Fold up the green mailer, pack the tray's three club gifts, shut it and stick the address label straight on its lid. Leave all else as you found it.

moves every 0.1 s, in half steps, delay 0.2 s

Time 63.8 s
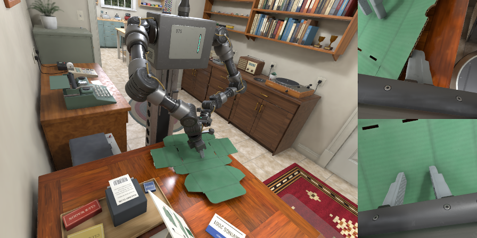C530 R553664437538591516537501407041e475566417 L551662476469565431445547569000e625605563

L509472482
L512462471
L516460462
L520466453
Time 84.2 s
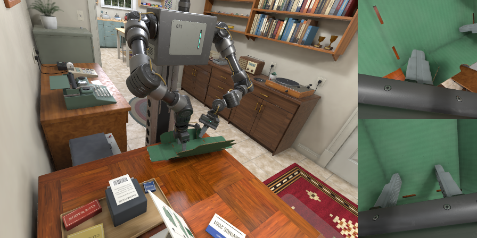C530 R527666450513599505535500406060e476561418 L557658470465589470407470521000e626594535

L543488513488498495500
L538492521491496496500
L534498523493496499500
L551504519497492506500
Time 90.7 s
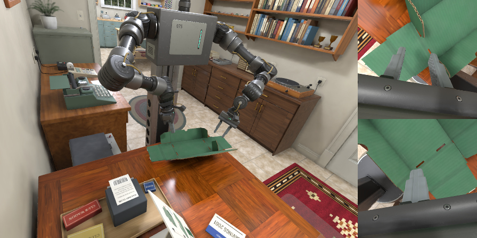C530 R510644456536593490479498402000e441561416 L577644464467593483415479549044e642563517

R472514537504528482500 L481494503497526486500
R469516535504526482500 L474496502497526486507
R464518535506526481500 L466498495498528488500
R463520533506528481500 L461502491501530488500
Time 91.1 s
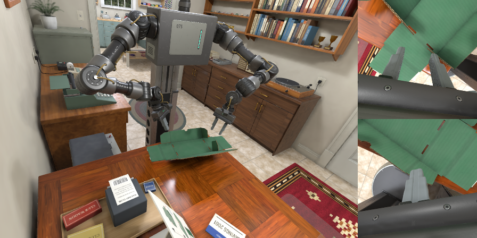C530 R503647465544588485458506410000e413577436 L573643465475596485426491566050e637561509

R466522534506528481500 L461506491501532488508
R476518524503520485500 L454512486501540486500
L441522482503550485500e420492425
L446542483504542486500
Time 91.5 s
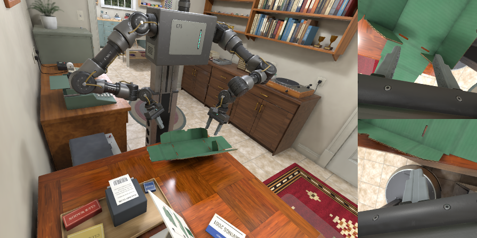C530 R496650472551584482444516419000e401584454 L566643464480597489440497580059e630560501

L469566489503524492500
L489580497501510497500
L499584503
L502566504
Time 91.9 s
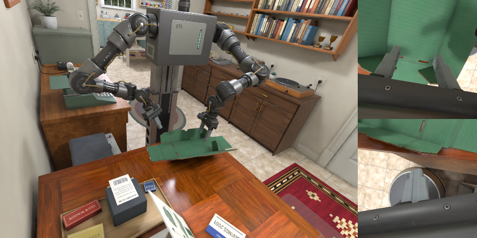C530 R495651473553582480442518421000e399585458 L556652460487599495464500593059e616562491

L501540502
L499520498
L500516500
L500516500
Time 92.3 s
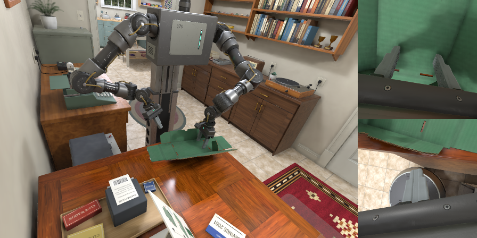C530 R495651473553582480442518421000e399586458 L556666461487599496466500594059e612570493

hold
hold
hold
hold
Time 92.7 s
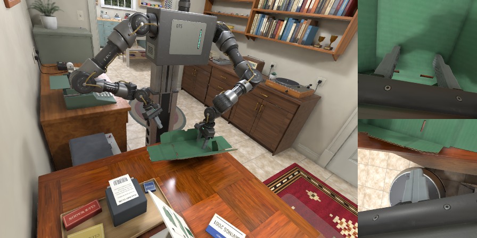C530 R495651473553582479442518421000e399586458 L556666461487599495466500594059e611570493

hold
hold
R503498496
hold
R501500497
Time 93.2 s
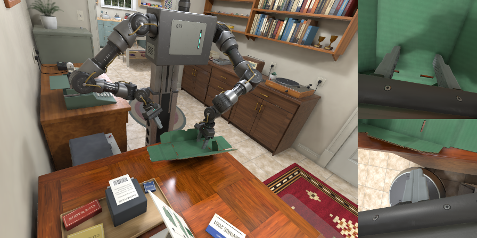C530 R495651473553582479442518421000e399586458 L556666461488599495466500594059e611570493

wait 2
R505514484
R510530472
R512536467
R513536468e522492468
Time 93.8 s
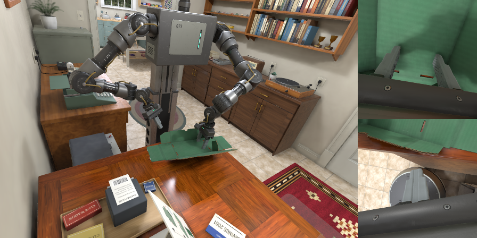C530 R496653471553582479442518421000e400585455 L556666461488599495466500594059e611570493

R510536468
R512530467501498502500
R512508462504498503500
R515484456506498503500
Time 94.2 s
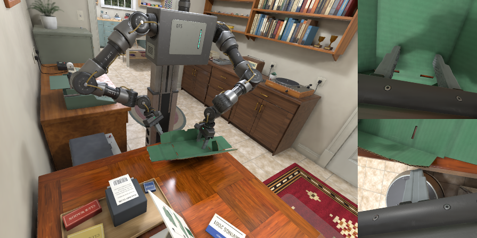C530 R498661465553582479442518421000e404584450 L556666461488599495466500594059e611570493

R522472457509498504500
R532472463512498505500
R549478469512498505500
R563490478512496505500
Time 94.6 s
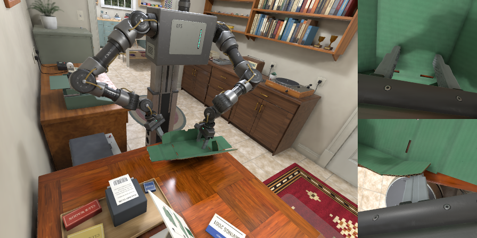C530 R502658457552584484443520421000e408577440 L556666461488599495466500594059e611570493

R566502492514496504500e582500454
R565508507514496506500e585506464
R554512521514496506500e575512479
R541514530514496506500
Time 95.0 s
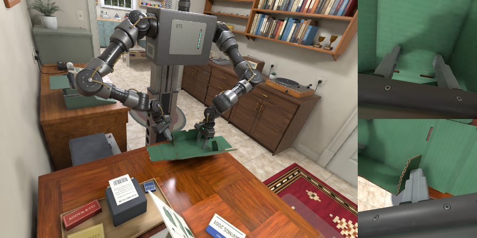C530 R512656453550586492443525421000e419577432 L556666461488599495466500594059e611570493

R527516533512498505500
R516516530508498503500
R508512520
hold
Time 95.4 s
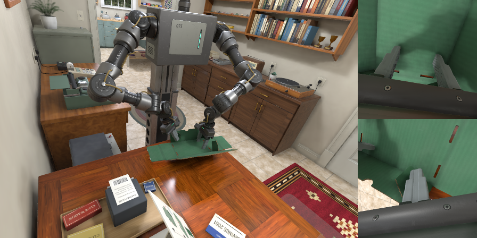C530 R521659459546589501444530423000e432579429 L556666461488599495466500594059e611570493

R497494486497502499500
R490486469495502498500
R479484461492502497500
R472486465489502497500
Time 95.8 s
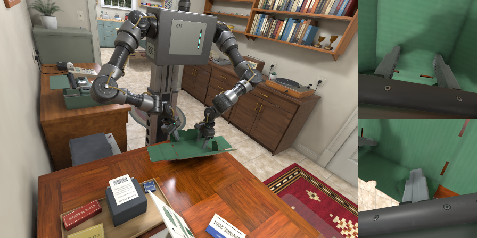C530 R521659460546589501444530423000e432580429 L556666461488599495466500594059e611570493

R464488474488502495500
R458490481490504494500
R459492490491502496500
R460498492494502497500
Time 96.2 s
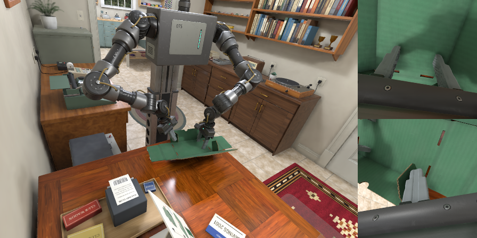C530 R514656454549587493444526422000e421577431 L556666461488599495466500594059e611570493

R450504479505508493500e441474513
R443508456517514489500e436456507
R459508427532520483500
R482508406545520483500
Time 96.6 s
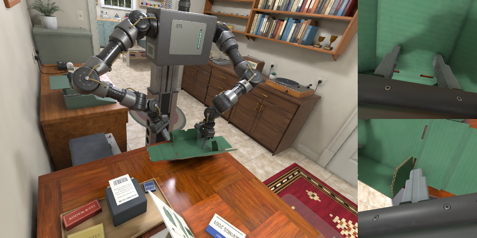C530 R506656452551585490442526423000e412574434 L556666461488599495466500594059e611570493

R503510399549508490500
R514514398545490499500
R523518411540472506500
R530518421534462509500e642492434
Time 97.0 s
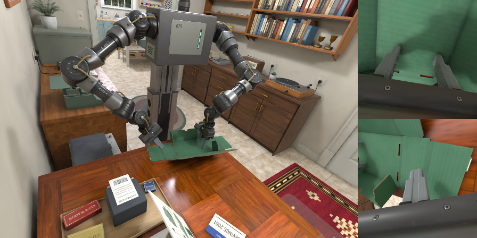C530 R500658432560579511439554442000e411565429 L556666461488599495466500594059e611570493

R534514437528462506500e656488440
R535512450522468500500e651492461
R530514462520472496500
R524508469514478497500
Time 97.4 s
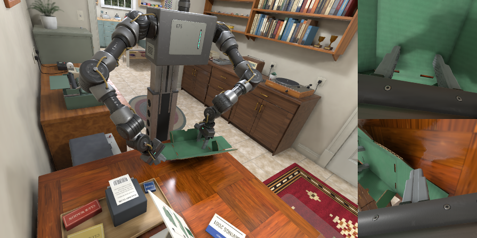C530 R505661417552576540450565443000e433564419 L556666461488599495466500594059e611570493

R517502482
R506502494
R499504498500500500500
R499502498
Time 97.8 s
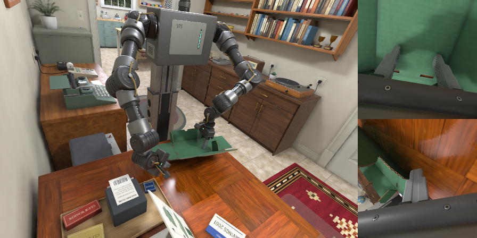C530 R510662411546570555460572443000e457565417 L556666461487599495466500594059e611570493

hold
R514502506503500496500
R538504521508500485500
R543500534508504485500
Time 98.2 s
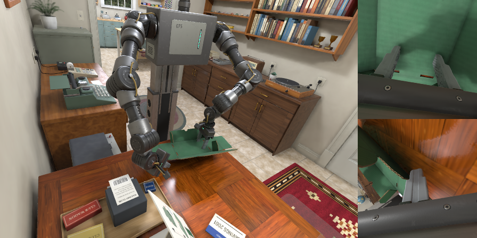C530 R510662411546569555460572443000e457565417 L556666461488599495466500594059e611570493

R516484539499512498500
R493468538493524513500
R491462543497538524500
R505468552496546527500e397490511
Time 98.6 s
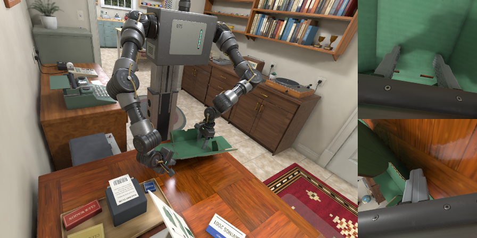C530 R516661417553565555463576446000e453568418 L556666461487599495466500594059e611570493

R525478557488542520500
R539494556481530515500
R545506546474518511500
R550516530471510513500
